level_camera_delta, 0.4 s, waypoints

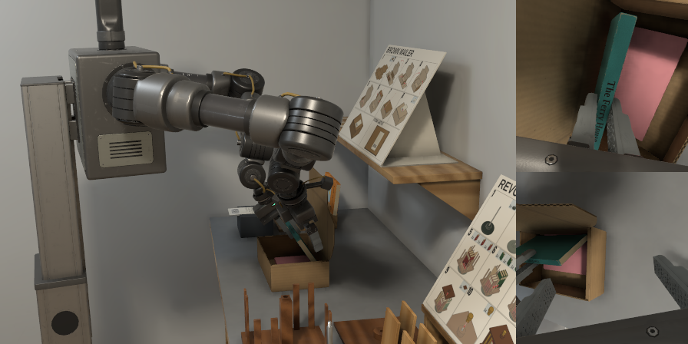R 104 516 1517, 27 83 49, 38 38 -84, 110. L 82 589 1726, 53 84 9, -83 54 -13, 13. Base. Camera 711, -1 23 97, 100 3 0

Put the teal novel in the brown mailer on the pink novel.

R500500500 L506518500499500500513 B500500500
